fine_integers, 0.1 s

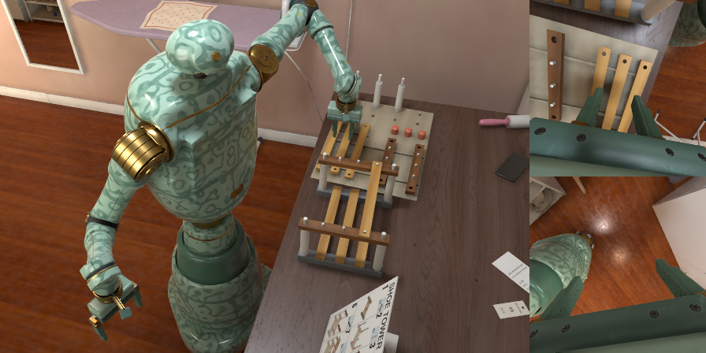R 139 -479 120, 0 0 -100, 0 -100 0, 110. L 256 451 167, 0 -1 -100, -95 -31 0, 44. Base. Camera 888 -794 1305, -45 56 -70, 80 60 -3
13877,-47878,12036,-31404,-10,2,11000,25602,45065,16657,25382,-18417,129,4384,0,0,0

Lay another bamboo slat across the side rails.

13894,-47888,12033,-31408,-12,7,11000,21214,49223,14426,25324,-18495,81,4384,-4,7,2
